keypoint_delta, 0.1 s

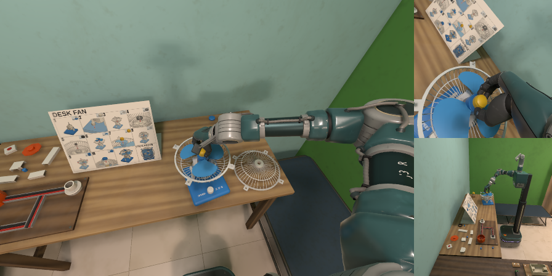R -17 518 382, -1 100 -2, -62 0 78, 23, tips 15 28 124, 24 67 125, 6 66 125, -10 43 56, -22 42 51. Base. Camera 725, 0 75 66, 100 0 0

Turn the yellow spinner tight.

R498500498479501507521501494t503511497i498493498m500493497r500500500l501500501 B500500500
